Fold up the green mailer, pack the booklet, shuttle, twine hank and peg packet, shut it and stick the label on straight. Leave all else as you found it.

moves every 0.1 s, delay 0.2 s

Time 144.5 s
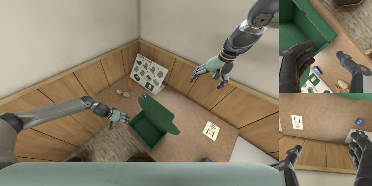C552 R591593341503599510413497549111t500435645i523564647m500563647r477564647e628511272 L471678324551586506414550515049t500535645i523467647m500467647r477467647e377589279 E500552

R547526499499503500500e516525492
R546529498499504500500e513524494
R544531497499504500500e510520495
R542532497499504500500e508519497
R540534497499504500500e508523498
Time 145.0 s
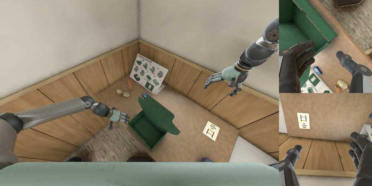C552 R617608341501600507416497555111t500435645i523564647m500563647r477564647e636524267 L471678324551586506414550515049t500535645i523467647m500467647r477467647e377588278 E500552

R538537496499503500500e507527501
R536539496499503500500e506526501
R535540495499504501500e504525503
R533541494499504501500e502523505
R530542494499503500500e500523508
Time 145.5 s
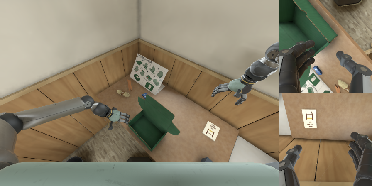C552 R638629339500600503421498561111t500435645i523564647m500563647r477564647e640537266 L471678324551586506414550515049t500535645i523467647m500467647r477467647e377588278 E500552

R528544493499503500500e499524509
R525546492499504500500e499524509
R523547491499503500500e497524511
R519548489500502500500e496524508
R516549487
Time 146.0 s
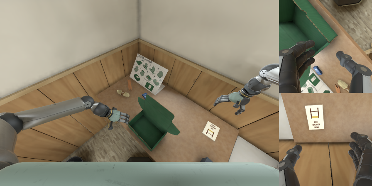C552 R654654336500600500424500565111t500435645i523564647m500563647r477564647e639550270 L471678324551586506414550515049t500535645i523467647m500467647r477467647e377589279 E500552

R511550485501501500500
R506550484
R501546482
R496541481
R493534481
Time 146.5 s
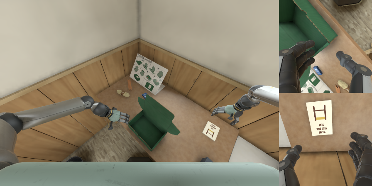C552 R659681328499600500425500567111t500435645i523564647m500563647r477564647e637562273 L471678324551586506414550515049t500535645i523467647m500467647r477467647e377588278 E500552

R492526484
R494514490500500500500
hold
R499499499
hold
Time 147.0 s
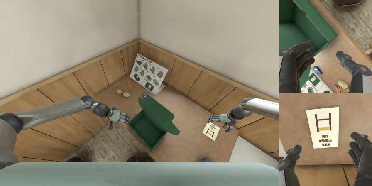C552 R657694322500600500425500566111t500435645i523564647m500563647r477564647e637568272 L471678324551586506414550515049t500535645i523467647m500467647r477467647e377588279 E500552

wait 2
R498498499
hold
R498498500
hold
R499498499
hold
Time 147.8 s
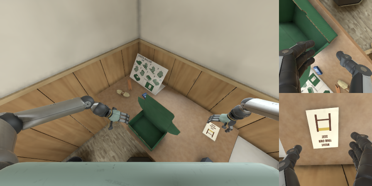C552 R657693322500600500425500566111t500435645i523564647m500563647r477564647e637567272 L471678324551586506414550515049t500535645i523467647m500467647r477467647e377588279 E500552

R500507498
R501525497500499500500
R501538497500498500500
R500538498
R500531498
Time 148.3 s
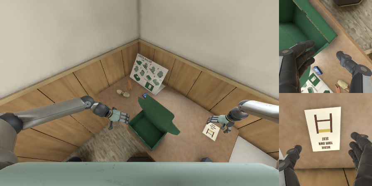C552 R658703322499600500424500565111t500435645i523564647m500563647r477564647e633575276 L471678324551586506414550515049t500535645i523467647m500467647r477467647e377588279 E500552

R500523498501499499500
R499515498
hold
hold
hold
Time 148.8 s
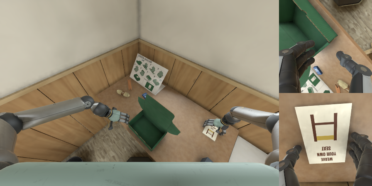C552 R659713322500600501424500565112t500434645i523564647m500564647r477565647e628584279 L471678324551586506414550515049t500535645i523467647m500467647r477467647e378589279 E500552

hold
Rt500505500i500497500m500497500r500497500
R498503499t500507500i500495500m500495500r500495500
R499502498
R499501498t500506501i500494501m500494501r500494501
Ri500494501m500494501r500494501
